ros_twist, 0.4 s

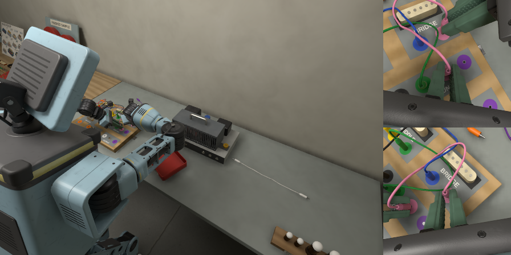R 552 69 63, 37 45 -82, 76 -65 -2, 9. L 499 121 60, 38 -45 -81, -76 -65 -1, 9. Base. Camera -115 -599 864, 66 28 -70, 39 -92 -1

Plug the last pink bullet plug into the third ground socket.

right_twist: {linear: {x: -0.001, y: -0.002, z: -0.035}, angular: {x: 0.00, y: 0.00, z: 0.00}}
right_gripper: {position: 0.000}
left_twist: {linear: {x: -0.001, y: 0.003, z: -0.033}, angular: {x: 0.00, y: 0.00, z: 0.00}}
left_gripper: {position: 0.000}
cmd_vel: {linear: {x: 0.000, y: 0.000}, angular: {z: 0.000}}
